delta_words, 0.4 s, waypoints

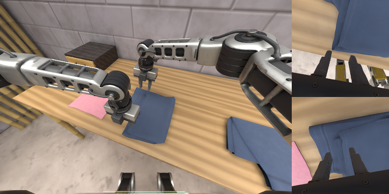R -5 369 408, -4 100 2, 94 4 -34, 39. L -83 375 192, -3 100 2, 94 4 -34, 39. Base. Head 0 48. Camera 1277, 0 74 67, 100 0 0

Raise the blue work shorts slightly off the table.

R right 80 up 18 near 20 tipaway 1 tipleft 3 open 5 L right 80 up 15 near 20 tipaway 1 tipleft 3 open 5 B500500500
